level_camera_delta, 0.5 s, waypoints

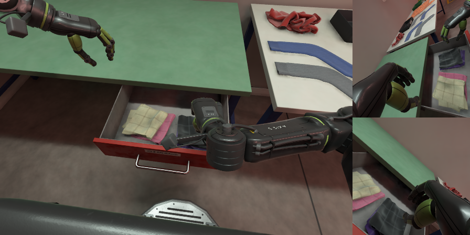R 62 436 289, -3 95 32, -5 -33 94, 32, tips 15 23 125, 21 70 125, 4 70 125, -13 71 122, -28 73 109. L -219 314 422, 13 99 6, -90 14 -42, 34, tips 15 -22 125, 21 -71 126, 4 -71 126, -12 -72 122, -28 -74 109. Base. Head 7 56. Camera 1296, 0 83 56, 100 0 0

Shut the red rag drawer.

R500499499500500500501t500500500i500500501m500500500r500501500l500500500 L500500499500500500499t500500500i500500500m500501500r500501500l500500500 B399572500
